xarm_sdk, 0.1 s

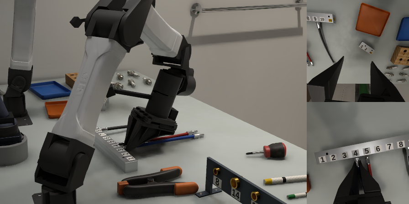R 271 -70 820, -34 2 -94, -10 99 6, 10. L 311 242 955, 0 2 -100, 4 100 2, 75. Camera -97 -1124 1278, 36 88 -30, 93 -37 2
right.set_servo_cartesian([270.6, -70.5, 820.3, 176.3, -19.8, -173.0])
right.set_gripper_position(114)
left.set_servo_cartesian([311.4, 241.8, 955.4, 179.1, -0.2, 177.9])
left.set_gripper_position(850)

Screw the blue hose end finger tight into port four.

right.set_servo_cartesian([271.0, -68.0, 820.6, 191.4, -18.4, -178.3])
right.set_gripper_position(285)
left.set_servo_cartesian([311.4, 241.7, 955.3, 179.1, -0.1, 177.9])
